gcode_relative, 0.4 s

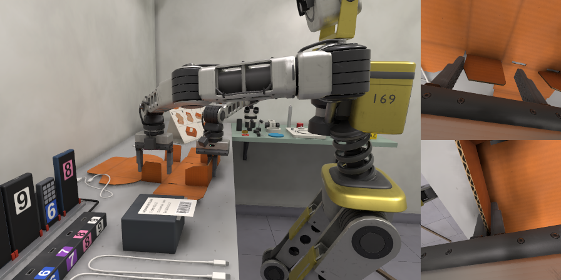R 377 -93 19, 1 0 -100, 99 10 1, 3. L 544 17 51, 0 0 -100, -99 -10 0, 89. Base. Camera 140 786 354, 26 -94 -23, -96 -28 2

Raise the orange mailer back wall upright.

T1 G91 G1 X0.0 Y0.0 Z0.0 A0.0 B0.0 C0.0 S3.3
T2 G91 G1 X-19.4 Y-1.4 Z18.1 A0.0 B0.0 C0.0 S88.2
